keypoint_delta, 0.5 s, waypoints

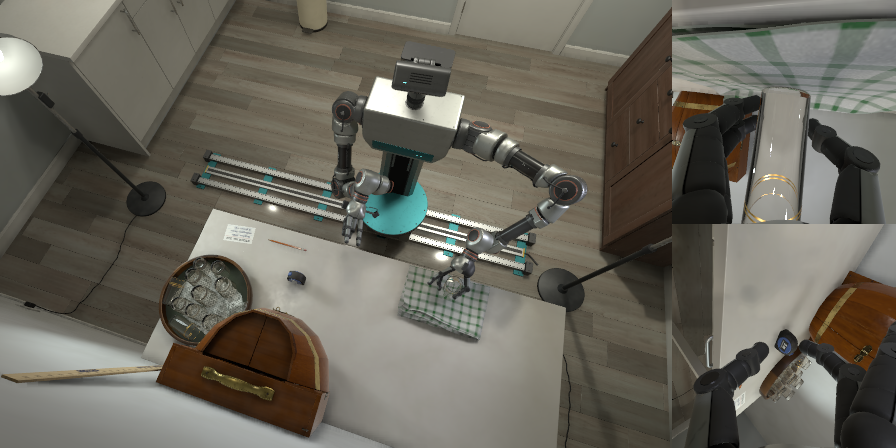R 0 1370 553, -36 60 -71, 21 -69 -69, 32, tips 0 -26 145, 23 103 129, 0 24 146, -23 101 131. L 395 1439 339, -49 43 -76, 85 4 -53, 45, tips 0 31 144, 23 -31 147, 0 -32 147, -23 -77 145. Base. Camera 2272, -3 92 40, 100 3 0

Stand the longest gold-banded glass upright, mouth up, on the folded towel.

R500500500501497497499503504t500500500i500500500m500501500r500503497 L500502500487501507512502492t500473491i500523494m500525492r500499500 B500500500
